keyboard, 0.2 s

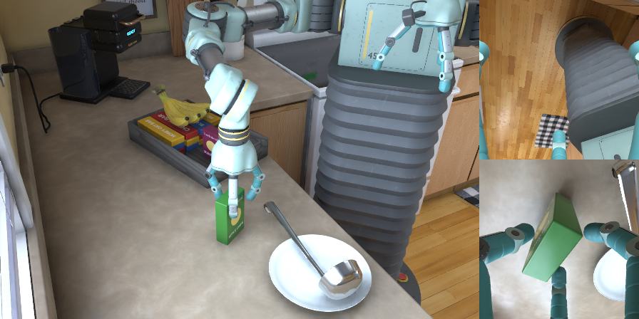R -9 572 728, 0 100 0, 85 0 -52, 59, tips 0 -37 147, 33 18 146, -33 19 147. L 358 316 822, 0 100 0, -94 0 33, 142, tips 0 82 147, 71 -41 147, -71 -41 147. Camera 669, 0 54 84, 100 0 0

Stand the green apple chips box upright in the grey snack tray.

R> x10 thumb 0 5 0 index -4 -2 0 middle 5 -3 0
